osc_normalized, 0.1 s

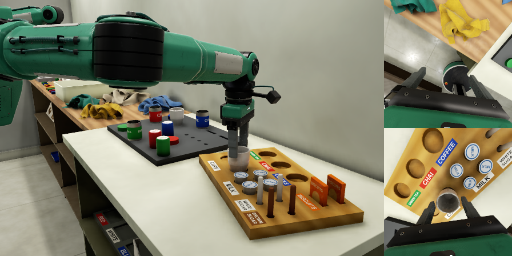R 445 -628 83, 0 0 -100, -98 -19 0, 66. L 517 287 241, 0 0 -100, 0 -100 0, 110. Base. Camera -272 -1045 378, 75 60 -28, 62 -79 -2

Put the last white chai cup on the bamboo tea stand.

[0.015, 0.028, 0.068, 0.000, 0.000, 0.000, -0.20, 0.000, 0.000, 0.000, 0.000, 0.000, 0.000, -1.00, 0.000, 0.000, 0.000]
